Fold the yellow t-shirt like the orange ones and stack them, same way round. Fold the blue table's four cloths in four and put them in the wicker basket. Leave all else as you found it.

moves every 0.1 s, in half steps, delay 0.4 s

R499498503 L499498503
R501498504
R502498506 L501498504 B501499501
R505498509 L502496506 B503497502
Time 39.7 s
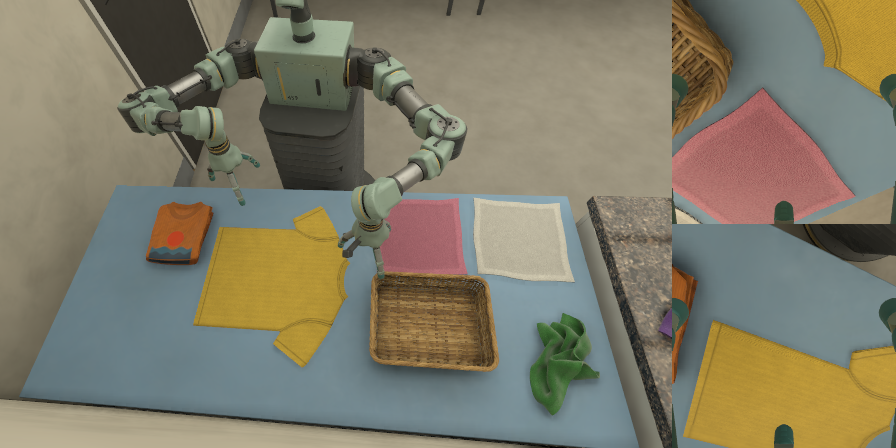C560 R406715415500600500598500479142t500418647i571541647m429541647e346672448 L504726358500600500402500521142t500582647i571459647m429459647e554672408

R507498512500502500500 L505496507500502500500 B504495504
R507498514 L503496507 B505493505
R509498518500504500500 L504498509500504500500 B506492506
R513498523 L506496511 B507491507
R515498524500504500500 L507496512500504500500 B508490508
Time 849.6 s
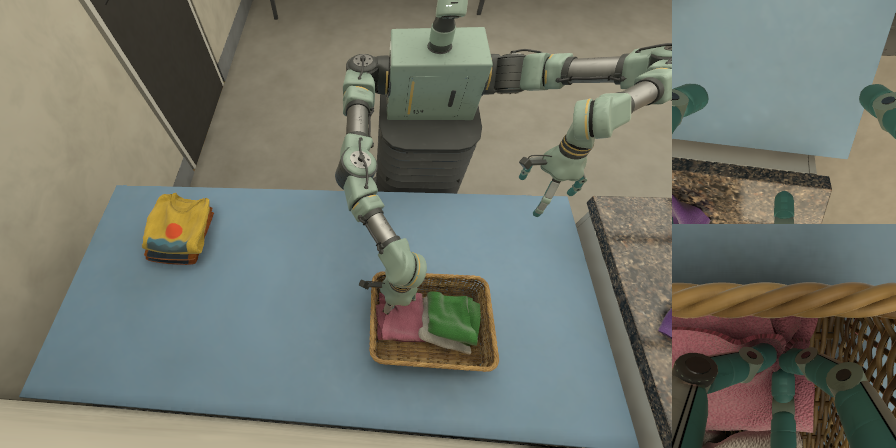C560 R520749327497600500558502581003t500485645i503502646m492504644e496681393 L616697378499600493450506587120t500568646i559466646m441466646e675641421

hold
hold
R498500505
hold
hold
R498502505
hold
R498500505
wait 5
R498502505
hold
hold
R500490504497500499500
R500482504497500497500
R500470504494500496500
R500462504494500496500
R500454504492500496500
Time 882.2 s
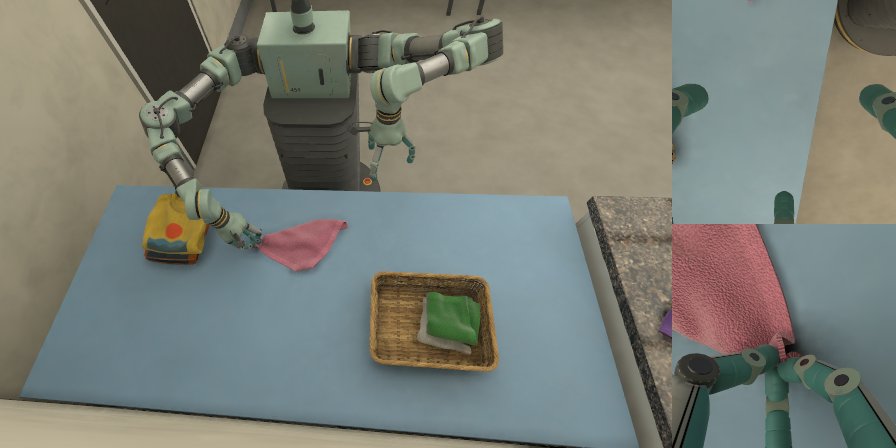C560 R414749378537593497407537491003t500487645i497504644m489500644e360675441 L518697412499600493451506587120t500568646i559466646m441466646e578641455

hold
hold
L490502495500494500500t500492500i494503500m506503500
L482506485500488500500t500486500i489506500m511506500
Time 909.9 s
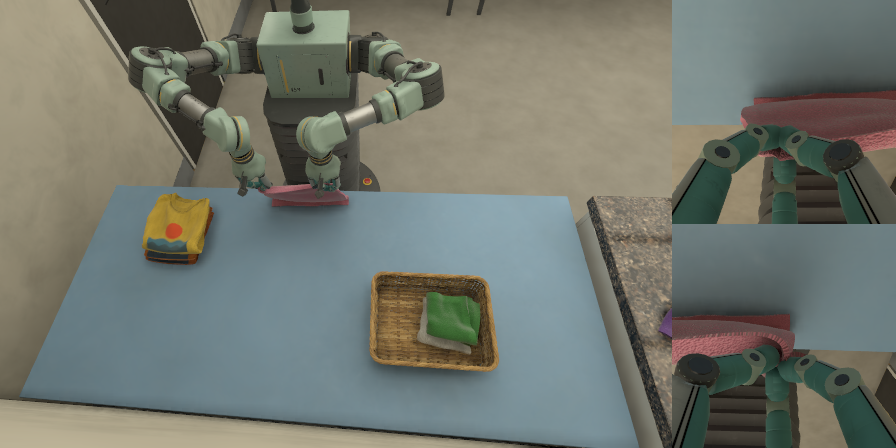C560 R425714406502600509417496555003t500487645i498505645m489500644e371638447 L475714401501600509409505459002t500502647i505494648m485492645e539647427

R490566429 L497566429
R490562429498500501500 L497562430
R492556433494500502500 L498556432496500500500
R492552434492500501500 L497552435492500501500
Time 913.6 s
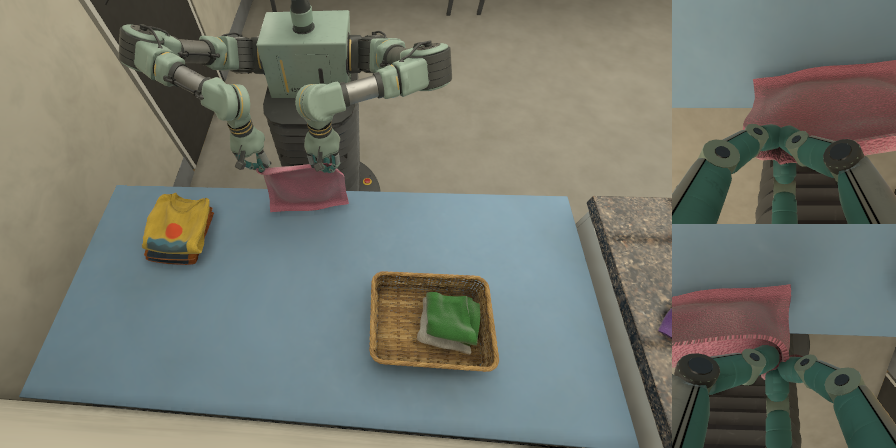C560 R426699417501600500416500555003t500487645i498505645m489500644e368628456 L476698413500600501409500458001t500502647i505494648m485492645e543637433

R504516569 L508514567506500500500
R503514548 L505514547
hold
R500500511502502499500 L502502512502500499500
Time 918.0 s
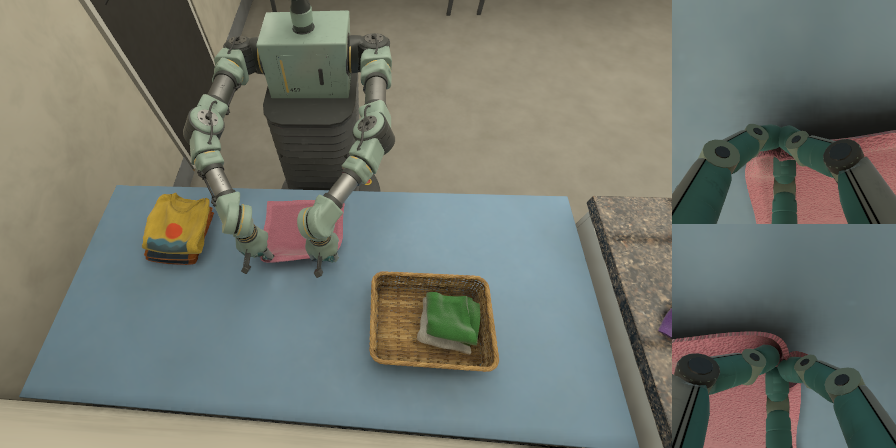C560 R421747367501600506416498555003t500487645i498505644m489500644e396671428 L471748362501600506409503459001t500502647i505494648m485492645e510676418

R502480510494500500500t500483502i529512503m483514503 L502480510492500501500t500526500i521487500m488490503
R501482508494500500500t500489502i519508503m488510503 L502480510492500501500t500516500m489491503
R501482508494502500500t500497500i507502501m496505501 L501482508t500505500i506496501m496497501
R500484504 L502486506496500500500t500499501i501500501
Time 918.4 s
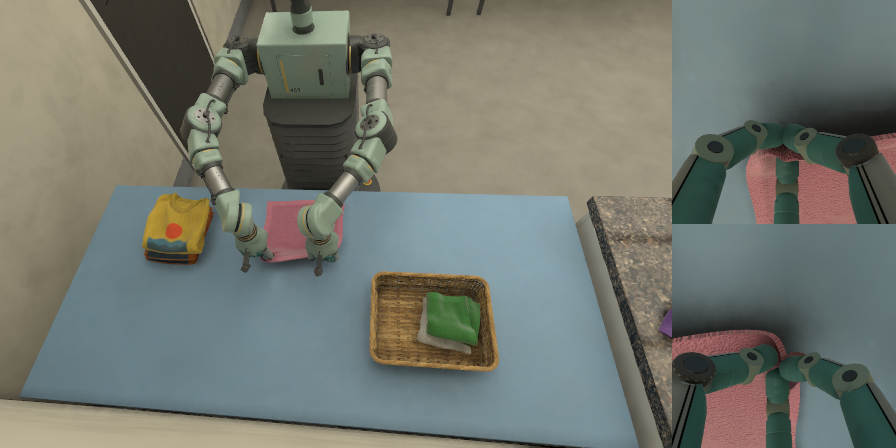C560 R421746367500600504416498555007t500484644i503506643m488503643e394670429 L471747363501600504409502459009t500511646i509496645m485494644e511675417

R500486504t500501500m501500500 L500488504i499501501
R499490503498500501500 L501490502498500501500m501501500
R501492502 L500490500t500499500
R500492500 L500490500
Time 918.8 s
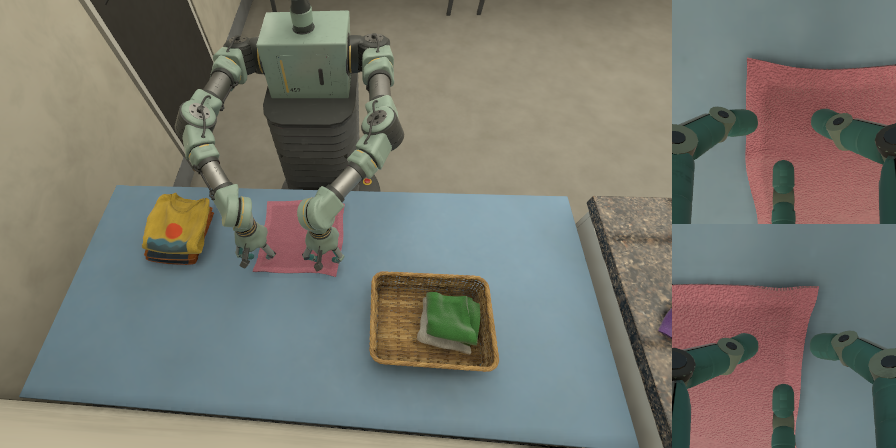C560 R421744368500600501417499555044t500470646i526515646m474515646e392667430 L472744364500600500409500458045t500531646i526484646m474484647e516672418

R500490500 L500490500
R499490498 L499488498
R499486496498500501500 L500486496498500501500
R499482492 L502482493496500500500
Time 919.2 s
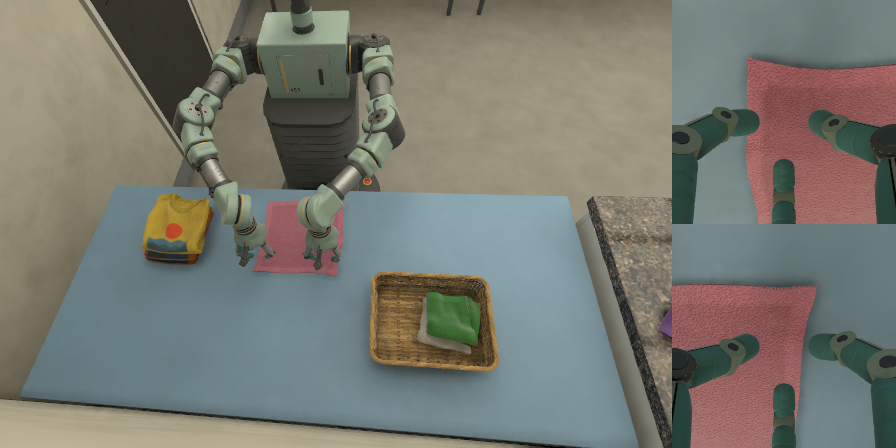C560 R421743368499600500417500555042t500471646i525515646m475515646e391665430 L472743363500600500409500458042t500529647i525485647m475485647e516671418

R498478490496500500500 L500480489
R500476487496500500500 L500476487496500500500
R497476486496500500500 L500476487496500501500
R497478486496500501500 L500478487
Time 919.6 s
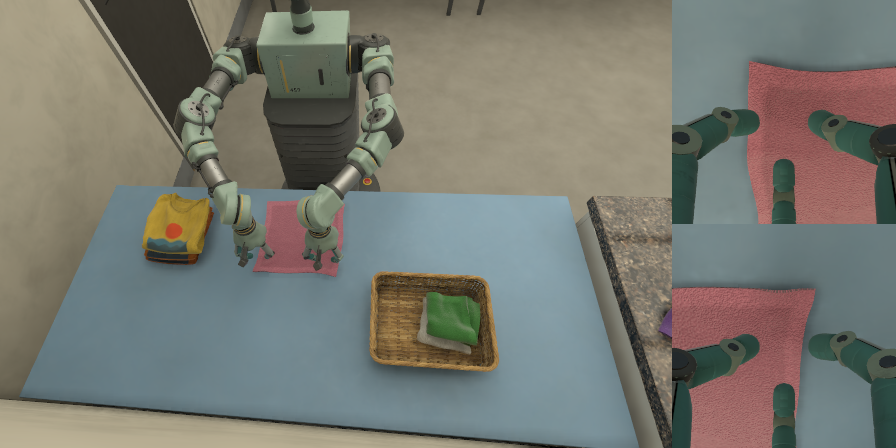C560 R421741367499600499417500555042t500471646i525515646m475515646e392665430 L472741362500600499409500458042t500529647i525485647m475485647e515670418

L502484493
R499490498498500501500
L501496502497500499500
hold
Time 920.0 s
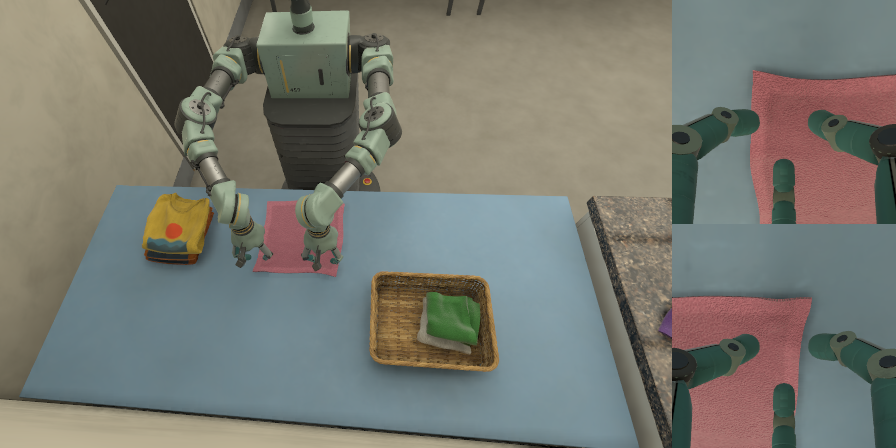C560 R421738364499600497417501555042t500471646i525515646m475515646e393664430 L471738360500600497409499458042t500529647i525485647m475485647e514669418

L501498504
L501496504500500500500
hold
hold
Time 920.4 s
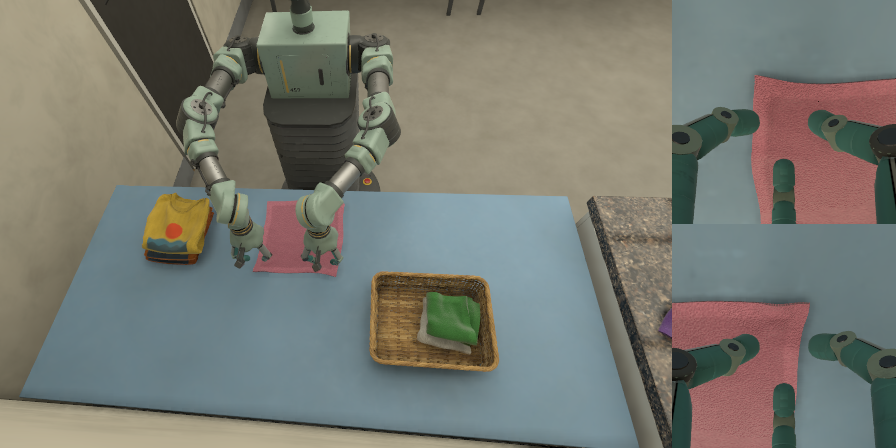C560 R420737363499600497417501555042t500471646i525515646m475515646e394664430 L471737359500600496409498458042t500529647i525485647m475485647e513669418

hold
hold
hold
hold
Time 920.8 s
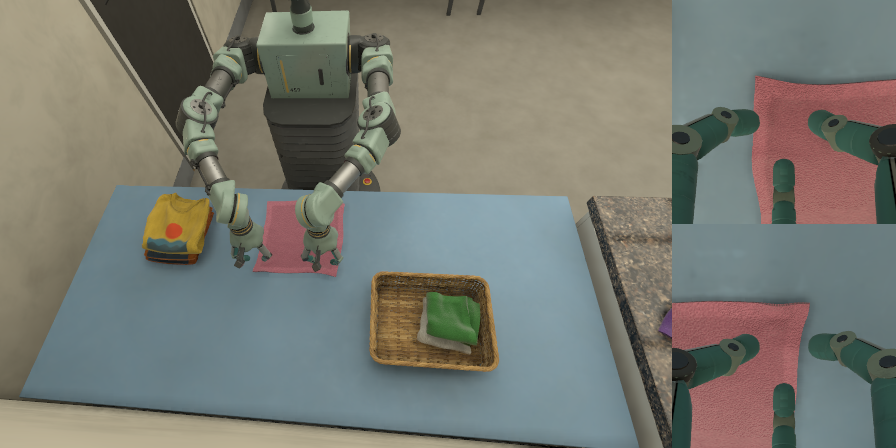C560 R420737363499600496417501555042t500471646i525515646m475515646e394664430 L471737358500600496409498459042t500529647i525485647m475485647e513668418

R498498507
hold
hold
R500496504
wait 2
R502506495 L501506497500504500500
R502514489502502499500 L501514491502506499500
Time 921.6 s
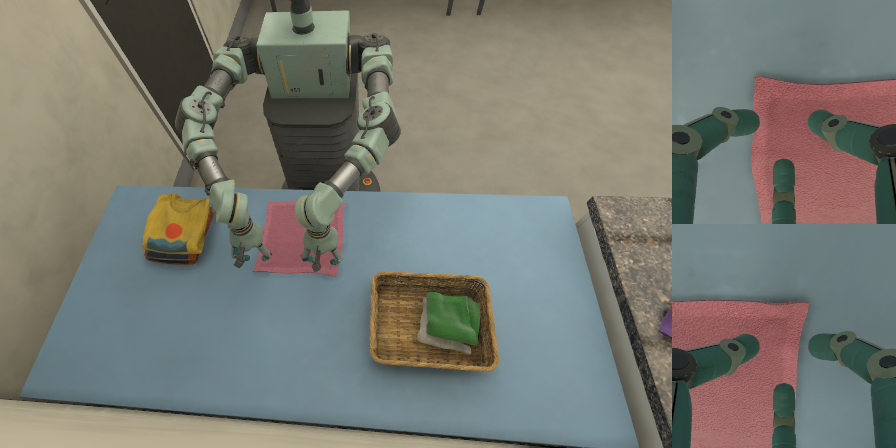C560 R420737364499600496417501555042t500471646i525515646m475515646e393663430 L471737359500600496409498459042t500529647i525485647m475485647e513668418

R503526480504504499500 L500526483504512499500
R504534475504504499500 L500536478504514499500
R504540477504504499500 L501542480506516500500
R503544484504504499500 L501546487504514500500
R502546493 L500546496504510500500
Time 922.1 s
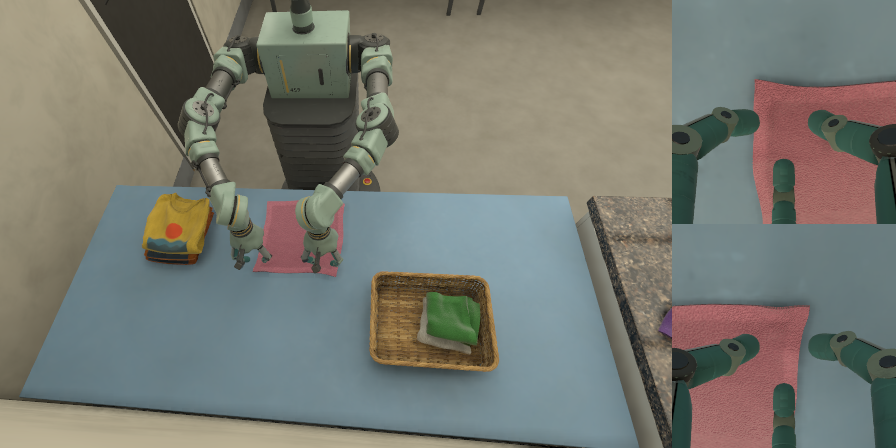C560 R420738362499600497417501556042t500471646i525515646m475515646e395665429 L471738357500600497408498460042t500529647i525485647m475485647e512669418

R501546502 L501546502500506500500
R500542506 L501542508
R499536509 L502534510e471540509
L504522509e473532508
